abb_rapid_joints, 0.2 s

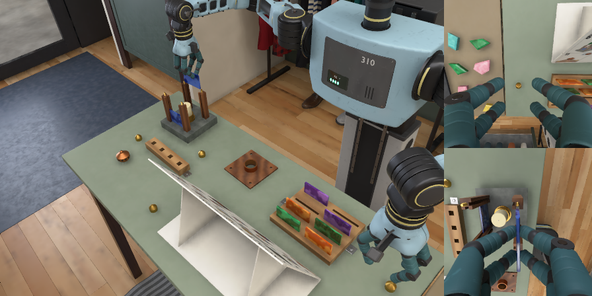R joints 89 120 -80 116 -85 98 -6, 260 -533 207, 0 0 -100, -100 -6 0, 0, tips 19 -7 130, 19 8 131, -19 8 131, -19 -7 131. L joints 99 63 -85 97 -84 103 -55, 476 322 251, 0 0 -100, 0 -100 0, 34, tips 19 25 131, 19 -25 131, -19 -25 131, -19 25 131. Torso joints 728. Base. Camera 902 434 895, -45 -59 -67, -74 67 -10
T_ROB_R: MoveAbsJ [88.5,119.6,-79.6,116.2,-85.4,97.8,-6.3], vmax, fine, tool0;
T_ROB_R: g_MoveTo 0.0;
T_ROB_R: Set_thumb [19.0,-7.4,130.2];
T_ROB_R: Set_index [18.6,7.7,131.0];
T_ROB_R: Set_middle [-18.6,8.0,130.5];
T_ROB_R: Set_ring [-18.6,-7.1,130.6];
T_ROB_L: MoveAbsJ [99.2,63.5,-84.8,97.4,-84.1,102.8,-55.2], vmax, fine, tool0;
T_ROB_L: g_MoveTo 33.9;
T_ROB_L: Set_thumb [18.6,25.1,131.2];
T_ROB_L: Set_index [18.6,-25.0,131.1];
T_ROB_L: Set_middle [-18.6,-25.0,131.1];
T_ROB_L: Set_ring [-18.6,24.8,131.1];
Set_torso [728.2];
Set_base [0.0,0.0,0.0];

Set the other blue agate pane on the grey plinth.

T_ROB_R: MoveAbsJ [88.2,120.1,-80.7,116.6,-85.8,96.5,-6.3], vmax, fine, tool0;
T_ROB_R: Set_thumb [19.0,6.7,123.1];
T_ROB_R: Set_index [18.6,-17.4,116.4];
T_ROB_R: Set_middle [-18.6,-15.3,117.0];
T_ROB_R: Set_ring [-18.6,15.7,116.7];
T_ROB_L: Set_thumb [18.6,24.7,131.3];
T_ROB_L: Set_index [18.6,-24.8,131.4];
T_ROB_L: Set_middle [-18.6,-24.8,131.4];
T_ROB_L: Set_ring [-18.6,25.5,131.4];
Set_base [-0.1,0.0,0.0];
